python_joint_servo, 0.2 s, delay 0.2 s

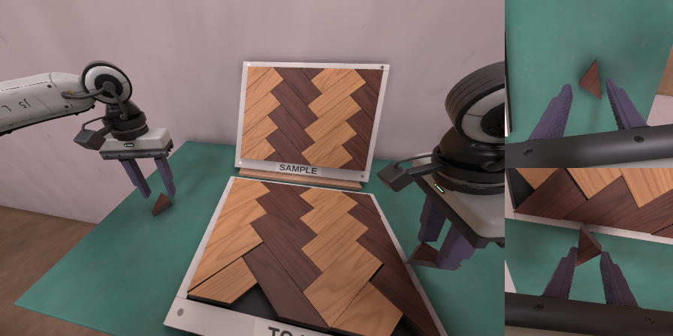R joints 131 50 -113 124 -71 103 -21, 347 -286 85, -1 -35 -94, 100 -3 1, 36. L joints 111 59 -98 105 -77 97 -121, 436 297 59, 0 0 -100, -22 97 0, 53. Torso joints 373. Base. Camera 156 12 374, 79 11 -60, 14 -99 0
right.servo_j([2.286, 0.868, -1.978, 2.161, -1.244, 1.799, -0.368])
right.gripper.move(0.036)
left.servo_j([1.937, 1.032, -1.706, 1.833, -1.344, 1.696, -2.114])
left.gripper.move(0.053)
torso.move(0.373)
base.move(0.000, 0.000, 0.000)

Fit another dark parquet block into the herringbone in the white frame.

right.servo_j([2.339, 0.741, -1.882, 2.409, -1.019, 1.688, -0.013])
right.gripper.move(0.000)
